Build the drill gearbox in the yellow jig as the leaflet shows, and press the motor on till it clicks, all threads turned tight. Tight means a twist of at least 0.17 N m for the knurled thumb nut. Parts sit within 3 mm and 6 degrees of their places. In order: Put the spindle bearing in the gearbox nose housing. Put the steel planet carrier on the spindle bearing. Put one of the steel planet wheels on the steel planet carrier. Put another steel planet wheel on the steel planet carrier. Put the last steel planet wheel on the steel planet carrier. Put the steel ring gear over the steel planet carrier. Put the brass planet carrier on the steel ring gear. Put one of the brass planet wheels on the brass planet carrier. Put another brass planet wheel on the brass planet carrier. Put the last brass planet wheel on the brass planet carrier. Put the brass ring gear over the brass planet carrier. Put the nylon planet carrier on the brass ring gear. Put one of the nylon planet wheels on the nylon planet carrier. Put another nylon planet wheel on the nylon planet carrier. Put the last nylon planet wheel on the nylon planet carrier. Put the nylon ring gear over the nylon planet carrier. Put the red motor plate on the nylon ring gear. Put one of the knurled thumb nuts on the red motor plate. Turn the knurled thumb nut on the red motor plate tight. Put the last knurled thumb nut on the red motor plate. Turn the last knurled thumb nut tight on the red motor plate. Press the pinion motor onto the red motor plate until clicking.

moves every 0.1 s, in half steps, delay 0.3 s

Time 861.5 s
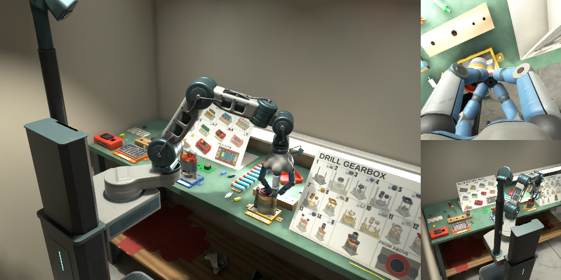C525 R560673508500600500462500408019t500481657i519500657m500519657r480500657e492587524

R500498500500606502500t500507497i491499496m499490495r510499495
R500498500500566500500t500502499i497500499m500496499r504500499
R500498500498526500500t500499500i501500500m500501500r499500500
Rt500497500i503500500m500503500r497500500
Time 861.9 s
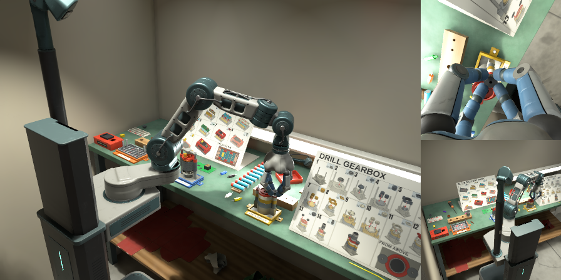C525 R560673507500600501407500464019t500481657i519500657m500520657r480500657e493589526

R500500502500500500500t500496500i504500500m500504500r497500500
Rt500497500
Rt500498500m500501500r499500500
Rt500499500
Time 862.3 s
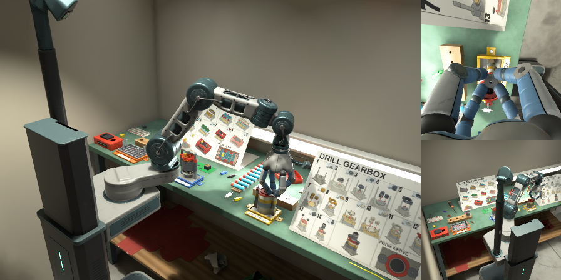C525 R560673507500600500401500484023t500479657i520500657m500522658r478500657e493589527

Rt500499500i501500500
Ri501500500m500501500r499500500
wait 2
R500500500500454500500
R500500500500410500500
R500500500500390500500e498490486
R500500500500390500500
